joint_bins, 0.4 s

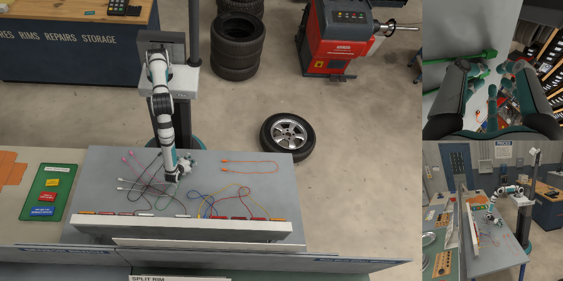R joints -12 76 84 -154 -68 47, 396 177 882, -72 26 -64, -29 73 62, 35, tips 0 -27 145, 24 -8 145, 15 20 144, -14 20 144, -24 -8 144. Torso joints 895. Base. Camera 1223 288 2393, -55 1 -84, -4 100 4

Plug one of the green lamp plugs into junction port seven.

128 131 124 128 127 128 28 128 139 128 118 131 128 122 119 128 135 119 128 139 131 127 128 128 128 128
